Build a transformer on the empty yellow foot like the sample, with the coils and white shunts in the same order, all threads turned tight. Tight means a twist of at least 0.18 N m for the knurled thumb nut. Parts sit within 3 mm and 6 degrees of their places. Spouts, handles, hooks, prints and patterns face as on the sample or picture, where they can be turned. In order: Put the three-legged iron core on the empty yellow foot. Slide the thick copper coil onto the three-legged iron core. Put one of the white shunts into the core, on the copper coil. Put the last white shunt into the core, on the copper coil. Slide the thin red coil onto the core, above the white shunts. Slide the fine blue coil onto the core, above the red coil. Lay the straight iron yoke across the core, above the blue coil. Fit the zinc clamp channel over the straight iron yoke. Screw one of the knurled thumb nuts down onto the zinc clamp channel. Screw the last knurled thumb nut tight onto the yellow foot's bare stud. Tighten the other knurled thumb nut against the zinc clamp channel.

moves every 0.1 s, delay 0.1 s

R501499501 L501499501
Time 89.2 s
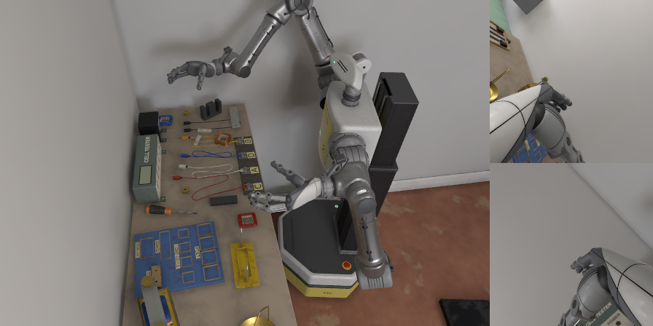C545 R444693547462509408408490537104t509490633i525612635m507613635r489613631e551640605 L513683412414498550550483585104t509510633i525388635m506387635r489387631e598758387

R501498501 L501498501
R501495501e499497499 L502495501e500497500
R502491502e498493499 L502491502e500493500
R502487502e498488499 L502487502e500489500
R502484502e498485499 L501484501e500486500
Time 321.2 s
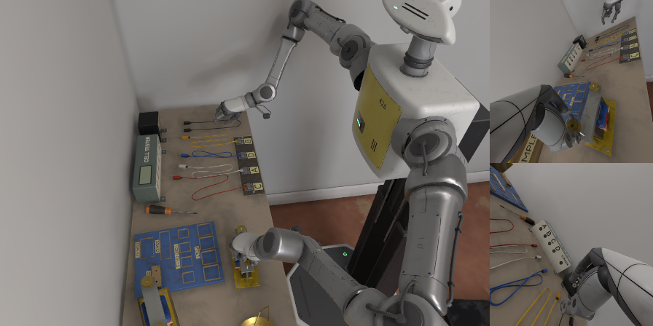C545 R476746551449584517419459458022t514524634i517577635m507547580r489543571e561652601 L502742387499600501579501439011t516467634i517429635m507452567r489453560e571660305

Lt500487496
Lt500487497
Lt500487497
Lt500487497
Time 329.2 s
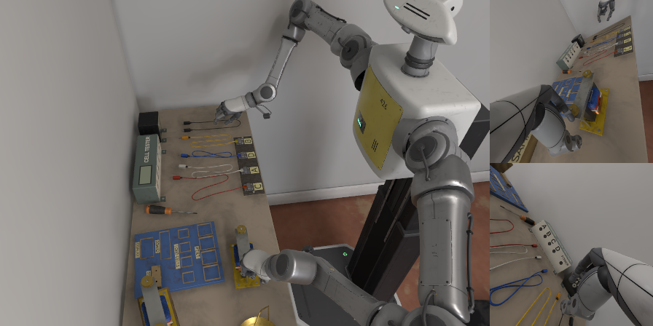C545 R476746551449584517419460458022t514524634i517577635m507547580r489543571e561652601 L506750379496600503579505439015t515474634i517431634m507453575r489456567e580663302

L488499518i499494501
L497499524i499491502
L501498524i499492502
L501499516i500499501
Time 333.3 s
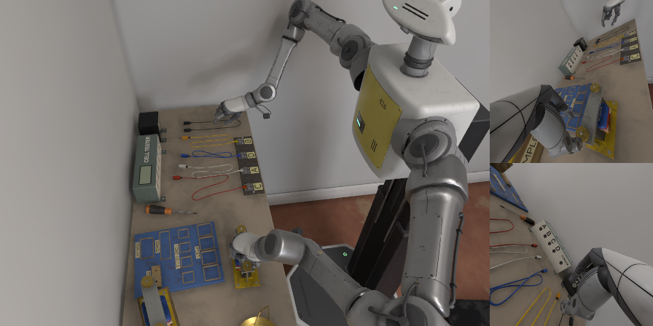C545 R476746551449584517419459458022t514524634i517577635m507547580r489543571e561652601 L502742388496600503579505439023t514477634i517422635m507453580r489456571e573661304

Lt499503501i500495501m499500503
Lt498512502i502485502m499498519
Lt496523501i504475501m498477543
Lt496528498i505477499m499451549
Lt497521497i507481498m501439533
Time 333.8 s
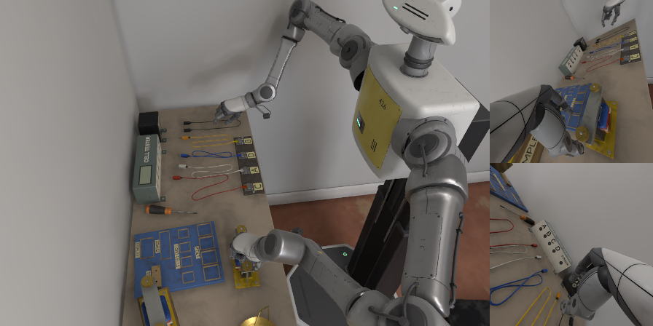C545 R476746551449584517419459458022t514524634i517577635m507547580r489543571e561652601 L502742388496600503579505439056t511494636i519401637m505443614r489456571e573661304

Lm502462511
Lm501479500
hold
Lt500497501i500503501m500501500
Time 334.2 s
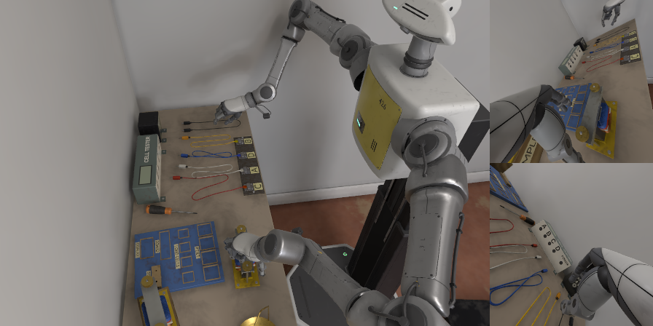C545 R476746551449584517419459458022t514524634i517577635m507547580r489543571e561652601 L502742388496600503579505439104t509510633i525388635m507390635r489456571e573661304

L501499500500496500500t501493501i500507501m500508500
L501499500501491501500t502490500i500509500m500511500
L502499500501483501500t502489500i500510500m500511500
L502499499500475500500t502490500i500510500m500511500
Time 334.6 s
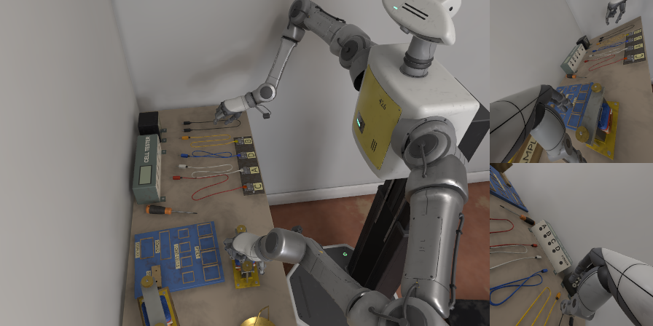C545 R476746551449584517419459458022t514524634i517577635m507547580r489543571e561652601 L501742388496600503584505446087t510501634i525397636m506398635r489456571e575665304

L502499500500470500500t502490500i500510500m500511500
L502499500500468501500t502490500i500510500m500511500e496531511
L502499501499467501500t502490500i500510500m500511500
L502500500499466500500t502489500i500510500m500511500
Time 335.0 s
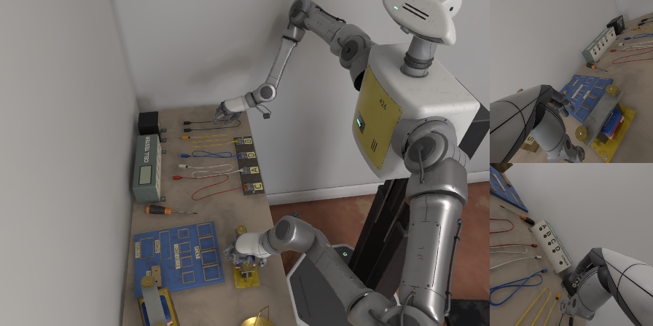C545 R476746551449584517419459458022t514524634i517577635m507547580r489543571e561652601 L502741387495600501599506486061t512488634i525409636m506412635r489456571e574678308

L502501500499466500500t502490500i500511500m500505500
L502501500499468500500t500498500i500505500m500504500e481532524
L501500500499473500500t500498500i500504500
L501500500499480500500t499500500
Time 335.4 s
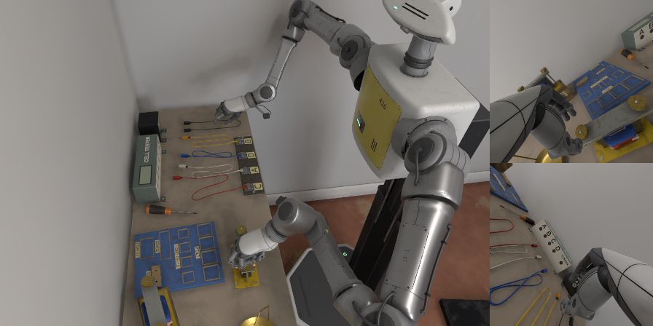C545 R476746551449584517419459458022t514524634i517577635m507547580r489543571e561652601 L502742387495600499594505533043t514479634i525420636m506421635r489456571e568691317

L502501500499489500500t500494499i500504499m500503499r500500499
L502501500t500499500i500501500m501500500r500501501
L501501499t500499500i500501500m500501500
L501501499500500500500i500499500m500499500r500500501
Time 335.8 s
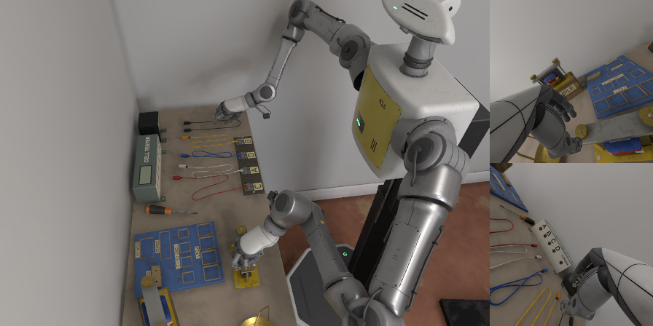C545 R476746551449584517419459458022t514524634i517577635m507547580r489543571e561652601 L502742387495600498589505546038t514477634i525423635m507423635r489457571e566694320

Lm500499500
hold
L501501500
hold
